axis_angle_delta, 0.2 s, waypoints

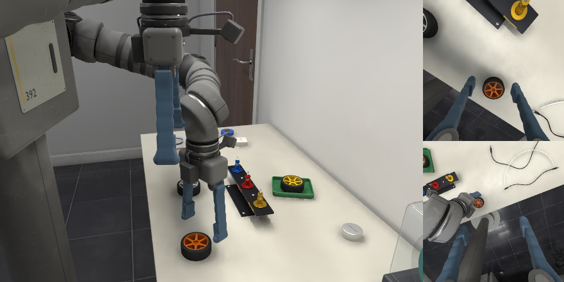R 400 -190 298, 0 0 -100, 7 -100 0, 124. L 439 -80 59, 0 0 -100, 71 -70 0, 88. Camera 486 -660 491, -5 92 -39, 100 5 0

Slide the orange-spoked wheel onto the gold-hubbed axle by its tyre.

right position: 0.0 -3.1 0.0
left position: -0.6 -0.7 -0.2; rotation: 0.00 0.00 1.00 0.5
